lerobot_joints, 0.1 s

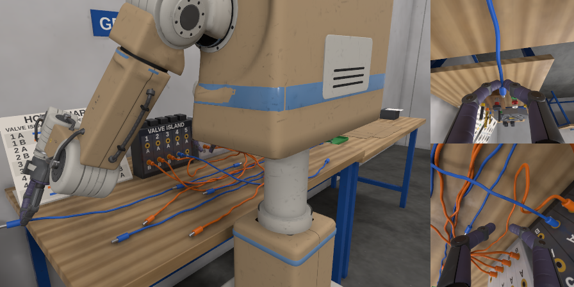R joints 36 -7 -9 71 -37 -105 18, 482 -177 92, 12 -13 -98, 87 49 4, 23, tips 0 -20 146, 0 20 146. L joints 21 22 -11 88 -9 -105 7, 420 451 76, 4 45 -89, -100 9 0, 2, tips 0 10 147, 0 -9 147. Torso joints 628. Base. Camera -351 550 416, 70 -66 -27, -69 -73 -3
{"right_j1.pos": 36.2, "right_j2.pos": -7.1, "right_j3.pos": -9.4, "right_j4.pos": 71.0, "right_j5.pos": -36.6, "right_j6.pos": -105.3, "right_j7.pos": 18.0, "right_grip.pos": 19, "right_thumb_x.pos": 0.0, "right_thumb_y.pos": -20.3, "right_thumb_z.pos": 145.9, "right_index_x.pos": 0.0, "right_index_y.pos": 19.8, "right_index_z.pos": 146.4, "left_j1.pos": 21.1, "left_j2.pos": 22.5, "left_j3.pos": -11.0, "left_j4.pos": 88.1, "left_j5.pos": -9.1, "left_j6.pos": -105.3, "left_j7.pos": 6.8, "left_grip.pos": 2, "left_thumb_x.pos": 0.0, "left_thumb_y.pos": 9.6, "left_thumb_z.pos": 146.6, "left_index_x.pos": 0.0, "left_index_y.pos": -9.2, "left_index_z.pos": 147.0, "t1.pos": 628.4, "forward.pos": 0.0, "left.pos": 0.0, "turn_left.pos": 0.0}

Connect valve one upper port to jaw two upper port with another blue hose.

{"right_j1.pos": 36.8, "right_j2.pos": -5.9, "right_j3.pos": -9.8, "right_j4.pos": 66.5, "right_j5.pos": -31.2, "right_j6.pos": -104.4, "right_j7.pos": 23.6, "right_grip.pos": 19, "right_thumb_x.pos": 0.0, "right_thumb_y.pos": -20.7, "right_thumb_z.pos": 145.6, "right_index_x.pos": 0.0, "right_index_y.pos": 19.7, "right_index_z.pos": 146.3, "left_j1.pos": 19.2, "left_j2.pos": 24.4, "left_j3.pos": -7.2, "left_j4.pos": 89.7, "left_j5.pos": -9.7, "left_j6.pos": -104.9, "left_j7.pos": 3.9, "left_grip.pos": 0, "left_thumb_x.pos": 0.0, "left_thumb_y.pos": 2.4, "left_thumb_z.pos": 143.0, "left_index_x.pos": 0.0, "left_index_y.pos": 1.2, "left_index_z.pos": 142.5, "t1.pos": 628.4, "forward.pos": 0.0, "left.pos": 0.1, "turn_left.pos": 0.0}
